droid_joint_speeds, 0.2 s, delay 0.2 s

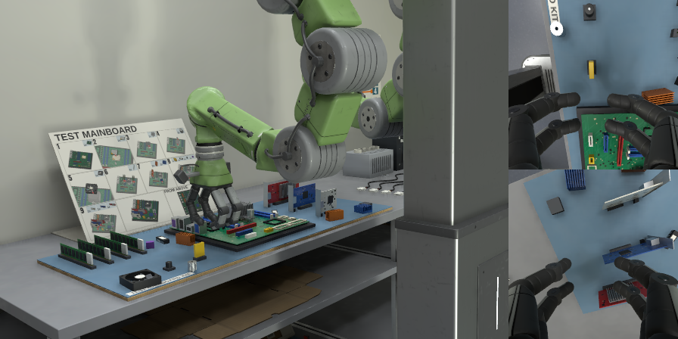R joints 18 0 42 73 114 155 20, 491 -334 980, 0 0 -100, 26 97 0, 56, tips 19 -36 146, 18 36 147, -18 36 147, -18 -36 147. L joints -5 -36 53 92 127 140 -51, 366 171 930, 1 -1 -100, 100 -4 1, 30, tips 18 23 130, 18 -23 130, -18 -23 131, -18 23 130. Torso joints 816. Base. Camera -613 968 1258, 72 -68 -16, -69 -72 -4

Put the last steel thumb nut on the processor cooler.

[0.00, 0.00, 0.00, 0.00, 0.00, 0.00, 0.00, 0.56, 0.000, 0.000, 0.000, 0.000, 0.000, 0.000, 0.000, 0.000, 0.000, 0.000, 0.000, 0.000, 0.65, -0.01, -0.34, 0.30, 0.14, -0.15, 0.82, 0.76, 0.000, 0.000, 0.000, 0.000, 0.000, 0.000, 0.000, 0.000, 0.000, 0.000, 0.000, 0.000, 0.000, 0.000, 0.000, 0.00]
